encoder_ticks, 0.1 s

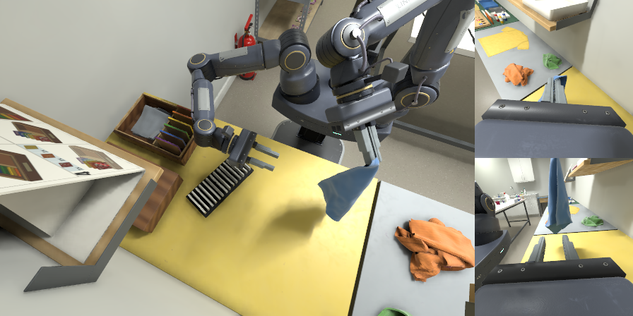R joints 63 83 87 97 -21 62 -78, 464 -113 193, -4 99 -11, 100 4 0, 34. L joints -84 37 -51 88 -47 77 94, 466 76 392, 57 63 -53, 74 -67 0, 2. Torso joints 470. Base. Camera 740 -70 801, -36 -21 -91, -43 90 -4
2770,2988,3041,3147,1809,2748,1160,34,1089,2468,1468,3046,1509,2929,3117,2,470,0,0,2048

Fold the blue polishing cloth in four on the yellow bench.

2770,2993,3041,3151,1808,2740,1158,34,1089,2467,1468,3046,1508,2929,3116,0,470,0,0,2048
